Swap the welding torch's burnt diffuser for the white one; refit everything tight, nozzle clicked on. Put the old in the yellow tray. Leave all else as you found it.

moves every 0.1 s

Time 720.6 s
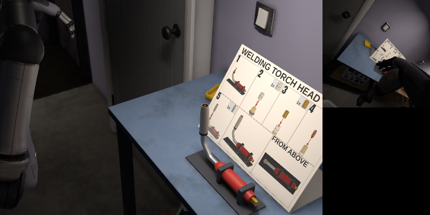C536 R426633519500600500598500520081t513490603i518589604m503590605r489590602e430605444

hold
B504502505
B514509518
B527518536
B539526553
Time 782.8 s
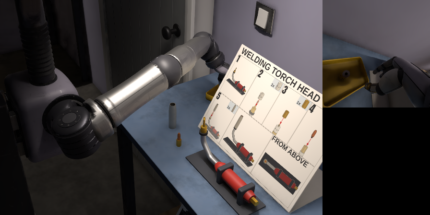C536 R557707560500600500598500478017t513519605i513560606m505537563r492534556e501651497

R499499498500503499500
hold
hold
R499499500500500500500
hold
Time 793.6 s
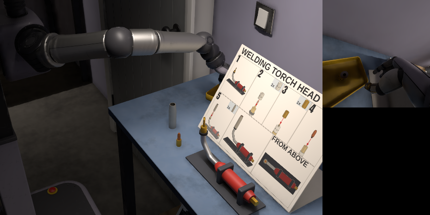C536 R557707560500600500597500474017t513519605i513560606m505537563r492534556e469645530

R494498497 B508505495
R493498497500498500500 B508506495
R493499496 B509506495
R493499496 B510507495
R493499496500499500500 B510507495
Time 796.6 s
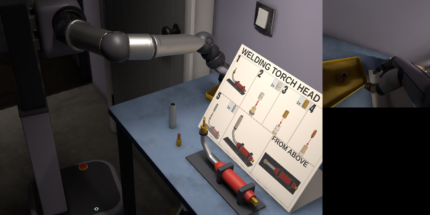C536 R557707560500600500596500474017t513519605i513560606m505537563r492534556e467651533

R489499493500498500500 B515510491
R489499494500498500500 B515510491
R489499494500497500500 B515510491
R490500494 B515510492
R490499494500498500500 B515510492
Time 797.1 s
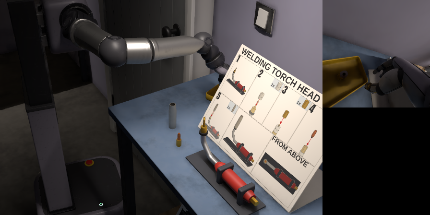C536 R557707559500600500596500474017t513519605i513560606m505537563r492534556e465655534

R490499494500498500500 B515510492
R491499494500498500500 B514510492
R491499494499498500500 B514510492
R491499494500498500500 B514509492
R491499495500498500500 B514509492
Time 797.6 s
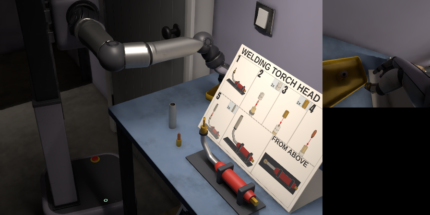C536 R557707559500600500596500474017t513519605i513560606m505537563r492534556e464661537

R491500495500498500500 B513509493
R491499495500498500500 B512509493
R491499496 B512508493
R492499495500498500500 B512508493
R493500495 B512508494
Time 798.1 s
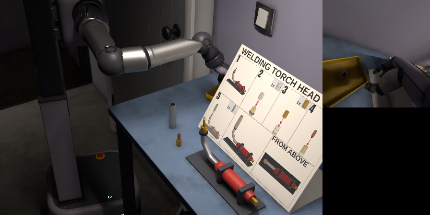C536 R556707559500600500596500474017t513519605i513560606m505537563r492534556e462667540

R493500495500498500500 B511507494
R493499496 B511507494
R492499496500498500500 B510507494
R493499496 B510507494
R494499497 B509506495
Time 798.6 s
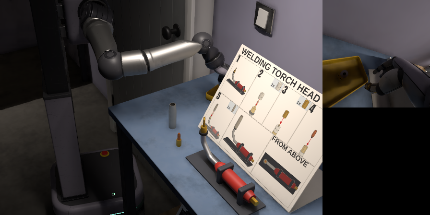C536 R556707559500600500597500474017t513519605i513560606m505537563r492534556e462672543

R494499496499499500500 B509506495
R494500497 B508505496
R494499497500498500500 B507505496
R495499498 B507505496
R495499498 B507505496
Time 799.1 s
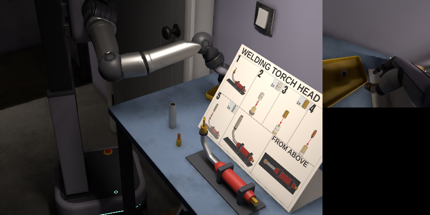C536 R556707559500600500597500474017t513519605i513560606m505537563r492534556e461675546

R496499499 B506504497
R497500499 B505503497
R497500498500499500500 B504503497
R497499498 B504503497
R497499499 B504502498
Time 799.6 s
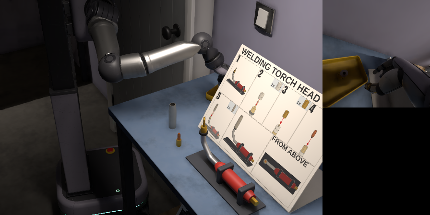C536 R556707559500600500597500474017t513519605i513560606m505537563r492534556e461677548

Re499506501 B503502499
R498500500 B502501499
B501501499
hold
R499499500
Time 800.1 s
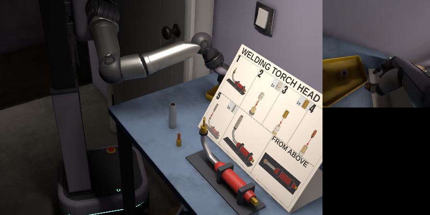C536 R556707559500600500596500474017t513519605i513560606m505537563r492534556e461679549

hold
hold
R508500503503506498500
R517500506506513496500e509478498
R527500509510521494500
R533501511512525493500
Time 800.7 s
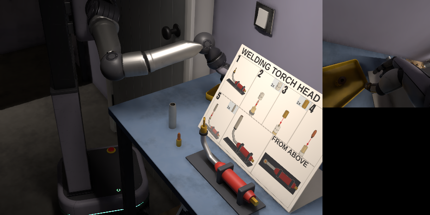C536 R559707560503600504594499467017t513519605i513560606m505537563r492534556e463674549

R537501511514528492500
R538501508515529492500
R534500504514529490500
R528500501512529488500
R523500497511529486500
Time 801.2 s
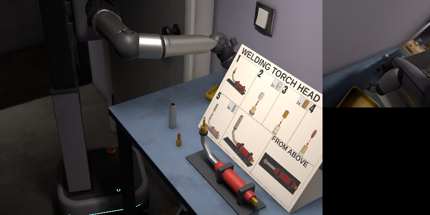C536 R573708563517597518576499435017t513519605i513560606m505537563r492534556e475658552

R521500495511529485500e517484510
R520501492512528485500
R519501490512528486500
R517501488511526486500
R516501487510525487500
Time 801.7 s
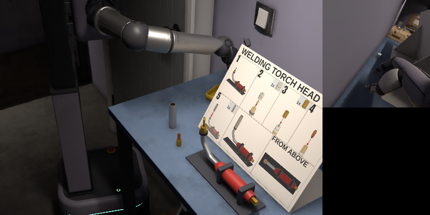C536 R583708560544587521543500410017t513519605i513560606m505537563r492534556e481652556

R513501486507524487500
R512501485505523487500
R510501483504522487500
R509500481503520487500
R507500482503518489500
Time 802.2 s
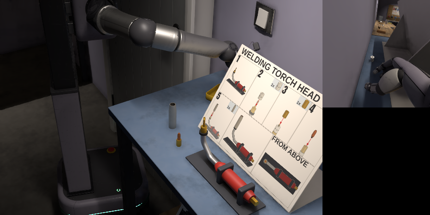C536 R588709553563577511514503401017t513519605i513560606m505537563r492534556e486652559

R505500484503515490500
R503500490502511493500
hold
hold
hold
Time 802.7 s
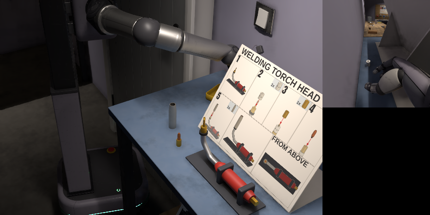C536 R590709548571570503500504400017t513519605i513560606m505537563r492534556e489652561

hold
hold
hold
hold
R500499502
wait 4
R504500495501502499500
